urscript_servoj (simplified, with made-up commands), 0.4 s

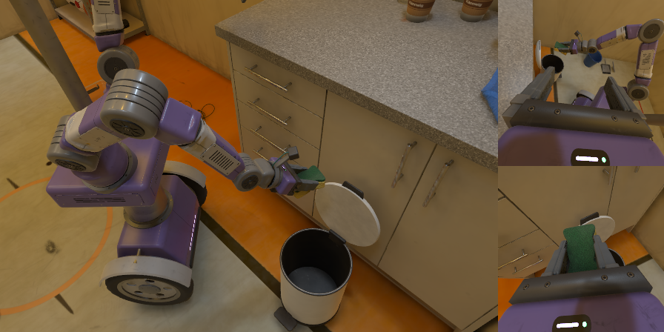R joints 8 42 -3 111 137 25 2, 593 -149 714, 72 37 -58, 45 -89 0, 46. L joints 12 -2 -4 94 39 85 107, 390 195 1079, 24 -82 -52, -84 -45 32, 94. Torso joints 21. Camera 508 -733 1439, -8 66 -75, 100 3 -8
right: servoj([0.1390, 0.7283, -0.0487, 1.9426, 2.3920, 0.4391, 0.0376])
right: rq_move(130)
left: servoj([0.2137, -0.0432, -0.0668, 1.6492, 0.6836, 1.4794, 1.8597])
left: rq_move(0)
set_torso([0.021])

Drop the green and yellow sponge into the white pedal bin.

right: servoj([0.2100, 1.0033, -0.1019, 1.7734, 2.3853, 0.5781, -0.0021])
right: rq_move(135)
